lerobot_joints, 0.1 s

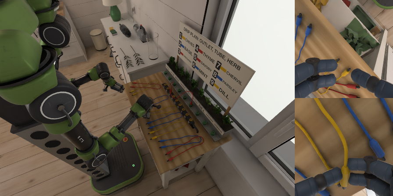R joints -24 -11 114 25 -71 147, 387 -17 786, -6 4 -100, -54 -84 0, 4, tips 0 -10 127, 12 12 130, -12 12 130. L joints -6 -40 143 -19 -104 -45, 270 225 843, 44 -21 -87, -53 73 -44, 18, tips 0 18 129, 12 -17 131, -12 -17 131. Torso joints 600. Base. Camera 249 -542 1608, 18 62 -77, 92 -37 -9
{"right_j1.pos": -23.8, "right_j2.pos": -11.0, "right_j3.pos": 114.0, "right_j4.pos": 25.3, "right_j5.pos": -70.8, "right_j6.pos": 146.6, "right_grip.pos": 3, "right_thumb_x.pos": 0.0, "right_thumb_y.pos": -9.8, "right_thumb_z.pos": 126.8, "right_index_x.pos": 11.5, "right_index_y.pos": 11.5, "right_index_z.pos": 129.8, "right_middle_x.pos": -11.5, "right_middle_y.pos": 11.6, "right_middle_z.pos": 130.0, "left_j1.pos": -5.6, "left_j2.pos": -40.3, "left_j3.pos": 143.1, "left_j4.pos": -18.8, "left_j5.pos": -103.7, "left_j6.pos": -45.3, "left_grip.pos": 15, "left_thumb_x.pos": 0.0, "left_thumb_y.pos": 18.3, "left_thumb_z.pos": 129.4, "left_index_x.pos": 11.5, "left_index_y.pos": -17.0, "left_index_z.pos": 130.9, "left_middle_x.pos": -11.5, "left_middle_y.pos": -17.2, "left_middle_z.pos": 131.1, "t1.pos": 599.6, "forward.pos": 0.0, "left.pos": 0.0, "turn_left.pos": 0.0}

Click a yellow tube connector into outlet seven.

{"right_j1.pos": -23.8, "right_j2.pos": -10.9, "right_j3.pos": 114.6, "right_j4.pos": 25.3, "right_j5.pos": -71.6, "right_j6.pos": 146.9, "right_grip.pos": 0, "right_thumb_x.pos": 0.0, "right_thumb_y.pos": 5.6, "right_thumb_z.pos": 116.8, "right_index_x.pos": 11.5, "right_index_y.pos": -1.0, "right_index_z.pos": 123.3, "right_middle_x.pos": -11.5, "right_middle_y.pos": -1.2, "right_middle_z.pos": 122.9, "left_j1.pos": -5.7, "left_j2.pos": -40.3, "left_j3.pos": 143.0, "left_j4.pos": -18.9, "left_j5.pos": -103.7, "left_j6.pos": -45.3, "left_grip.pos": 15, "left_thumb_x.pos": 0.0, "left_thumb_y.pos": 18.4, "left_thumb_z.pos": 129.9, "left_index_x.pos": 11.5, "left_index_y.pos": -17.4, "left_index_z.pos": 131.0, "left_middle_x.pos": -11.5, "left_middle_y.pos": -17.9, "left_middle_z.pos": 131.3, "t1.pos": 599.6, "forward.pos": 0.0, "left.pos": 0.0, "turn_left.pos": 0.0}
